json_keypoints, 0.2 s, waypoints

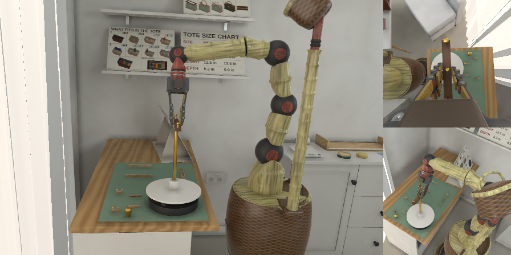R 464 68 386, 0 34 -94, 100 2 1, 23. Camera 538 1411 714, -10 -96 -26, -99 9 5
{"arm": {"points": [464.0, 26.5, 498.4, 442.6, 67.3, 385.5, 485.9, 68.3, 386.0]}}

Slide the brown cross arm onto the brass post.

{"arm": {"points": [463.2, 26.6, 492.8, 446.9, 67.5, 380.0, 480.0, 68.3, 380.4]}}
